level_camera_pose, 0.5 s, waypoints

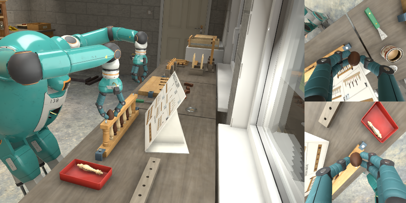R -139 399 924, 0 100 0, -89 0 -46, 20, tips 0 -19 145, 12 19 146, -12 17 146. L -49 401 1445, 1 100 1, 73 -1 68, 20, tips 0 18 145, 12 -19 146, -12 -19 147. Base. Camera 594, 2 35 94, 100 -6 0
R465600481500600500411500454020t500500500i500500500m500500500 L488600611501600501573499568020t500500500i500500500m500500500 B500500500

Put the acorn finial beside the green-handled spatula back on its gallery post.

R459604493500600500421500438005t500512496i500490497m500490497 L481602587500600500519500598006t500482492i500515495m500515495
